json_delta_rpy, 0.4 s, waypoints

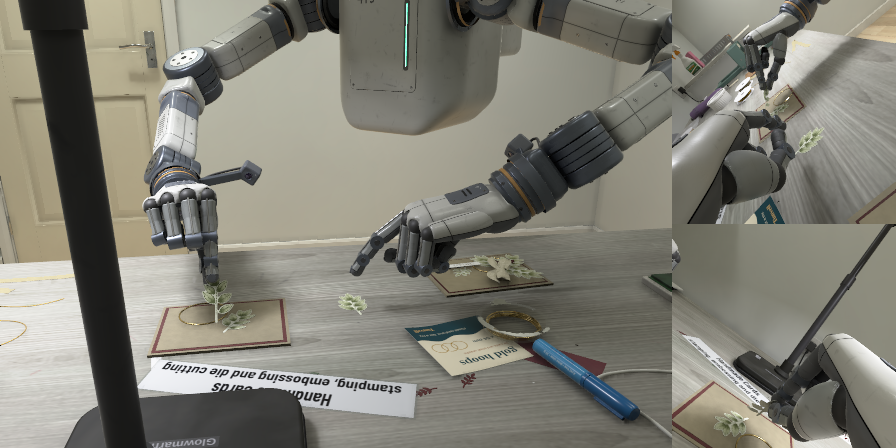R 562 96 56, 35 61 -71, 39 60 70, 0, tips 15 39 124, 17 50 125, 7 44 65, -10 42 58, -22 41 52. L 418 261 30, 19 -24 -95, -62 72 -31, 0, tips 33 -78 95, 29 -110 121, 6 -41 64, -10 -38 59, -22 -37 55. Camera 904 551 296, -73 -60 -32, -63 78 -2

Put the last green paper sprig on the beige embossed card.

{"right": {"position": {"x": -0.3, "y": -2.8, "z": -8.0}, "rotation": {"roll": 0.7, "pitch": -0.8, "yaw": 0.1}, "thumb": {"thumb_x": 1.1, "thumb_y": 7.1, "thumb_z": -2.1}, "index": {"index_x": 0.7, "index_y": -6.0, "index_z": -2.2}, "middle": {"middle_x": 0.0, "middle_y": 0.1, "middle_z": 0.0}, "ring": {"ring_x": -0.2, "ring_y": -1.5, "ring_z": 1.3}, "little": {"little_x": 0.7, "little_y": -0.7, "little_z": 0.6}}, "left": {"position": {"x": -0.3, "y": -2.8, "z": -6.0}, "rotation": {"roll": 0.2, "pitch": 0.1, "yaw": 0.7}, "thumb": {"thumb_x": 0.0, "thumb_y": 0.1, "thumb_z": 0.0}, "index": {"index_x": 0.0, "index_y": -0.2, "index_z": -0.1}, "middle": {"middle_x": 0.0, "middle_y": 0.0, "middle_z": -0.1}, "ring": {"ring_x": 0.0, "ring_y": 0.0, "ring_z": -0.1}, "little": {"little_x": 0.3, "little_y": -0.3, "little_z": 0.5}}}
